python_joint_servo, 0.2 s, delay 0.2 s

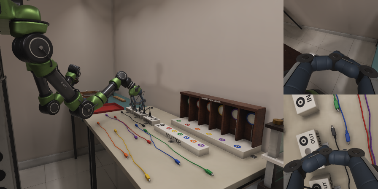R joints -25 30 90 136 85 20, 655 -100 98, 8 -41 -91, -96 20 -18, 0, tips 0 -11 146, 12 -22 97, -12 25 147. L joints 34 6 135 148 102 -57, 287 567 175, -54 62 -57, 84 37 -39, 0, tips 0 11 145, 12 21 98, -12 -25 146. Torso joints 552. Base. Camera 82 -1140 419, 48 86 -19, 87 -49 0
right.servo_j([-0.433, 0.519, 1.570, 2.381, 1.480, 0.348])
right.gripper.move(0.000)
right.move_thumb(0.000, -0.011, 0.146)
right.move_index(0.012, -0.022, 0.097)
right.move_middle(-0.012, 0.025, 0.147)
left.servo_j([0.599, 0.100, 2.360, 2.590, 1.788, -0.999])
left.gripper.move(0.000)
left.move_thumb(0.000, 0.011, 0.145)
left.move_index(0.012, 0.021, 0.098)
left.move_middle(-0.012, -0.025, 0.146)
torso.move(0.552)
base.move(0.000, 0.000, 0.000)

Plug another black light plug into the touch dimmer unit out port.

right.servo_j([-0.477, 0.597, 1.321, 2.382, 1.494, -0.012])
right.move_thumb(0.000, -0.011, 0.145)
right.move_middle(-0.012, 0.024, 0.147)
left.move_thumb(0.000, 0.010, 0.146)
left.move_index(0.012, 0.022, 0.098)
left.move_middle(-0.012, -0.024, 0.147)
